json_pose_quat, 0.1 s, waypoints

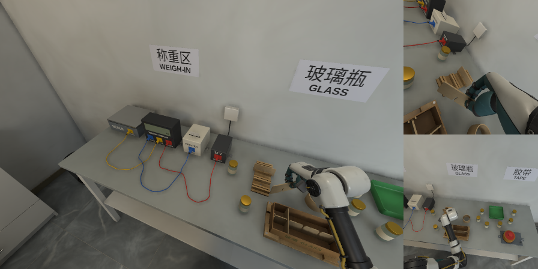R 475 -314 147, 8 -1 -100, 96 25 8, 0, tips 15 40 124, 24 53 126, 7 53 125, -9 40 59, -20 38 54. Base. Camera 87 1 705, 76 6 -65, 7 -100 -1
{"arm": {"position": [0.475, -0.314, 0.147], "rotation": [0.034, 0.611, 0.790, 0.023], "gripper": 0.000, "thumb": [0.015, 0.040, 0.124], "index": [0.024, 0.053, 0.126], "middle": [0.007, 0.053, 0.125], "ring": [-0.009, 0.040, 0.059], "little": [-0.020, 0.038, 0.054]}, "base": [0.000, 0.000, 0.000]}

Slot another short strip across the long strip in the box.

{"arm": {"position": [0.428, -0.359, 0.147], "rotation": [0.022, 0.418, 0.908, 0.030], "thumb": [0.016, 0.053, 0.119], "index": [0.022, 0.045, 0.123], "middle": [0.006, 0.047, 0.122], "ring": [-0.010, 0.041, 0.059], "little": [-0.020, 0.039, 0.055]}, "base": [0.001, 0.000, 0.001]}
